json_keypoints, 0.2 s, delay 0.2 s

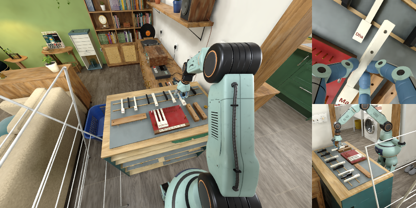R 564 -141 111, 10 0 -100, 1 -100 0, 12, tips 0 -17 147, 8 8 146, -11 8 145. Base. Head -14 49. Camera 44 191 687, 64 -16 -75, -25 -97 0
{"arm": {"points": [552.6, -141.0, 230.9, 564.0, -124.5, 111.5, 564.4, -156.6, 111.4], "thumb": [0.0, -17.2, 147.0], "index": [8.5, 7.5, 146.1], "middle": [-11.1, 7.9, 145.4]}, "base": [0.0, 0.0, 0.000], "head": [-0.250, 0.851]}

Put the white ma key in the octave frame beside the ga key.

{"arm": {"points": [493.5, -59.9, 230.6, 503.9, -47.9, 111.3, 504.2, -68.0, 110.9], "thumb": [0.0, -10.7, 144.4], "index": [5.5, 1.8, 143.8], "middle": [-8.7, 4.9, 143.8]}, "base": [-0.2, 0.0, 0.000]}
